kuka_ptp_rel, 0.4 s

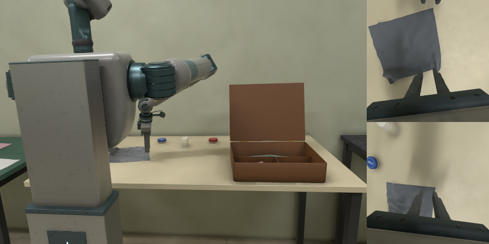R joints 96 21 -122 114 -116 57 3, 560 -47 67, 25 9 -96, -95 -17 -26, 31. L joints 85 38 -105 108 -99 72 -8, 561 167 65, 0 -5 -100, -98 -18 1, 33. Torso joints 749. Base. Camera -830 -437 535, 96 13 -23, 13 -99 -4

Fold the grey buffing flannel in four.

R: PTP_REL {A1 -0.55, A2 -4.02, A3 1.65, A4 -14.97, A5 17.13, A6 0.12, A7 -18.41}
L: PTP_REL {A1 0.17, A2 -0.56, A3 0.48, A4 -5.45, A5 1.97, A6 0.36, A7 -4.05}
SET_torso({t1 0.9})
